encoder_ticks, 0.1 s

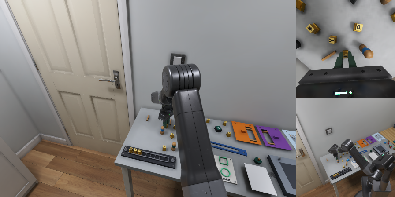R joints -55 59 65 0 56 -36, 463 466 824, 0 0 -100, -100 -3 0, 14. Torso joints 447. Base. Camera -106 65 1506, 58 58 -57, 71 -71 0
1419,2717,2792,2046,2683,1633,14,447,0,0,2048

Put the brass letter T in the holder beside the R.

1419,2712,2792,2046,2689,1633,0,447,0,0,2048
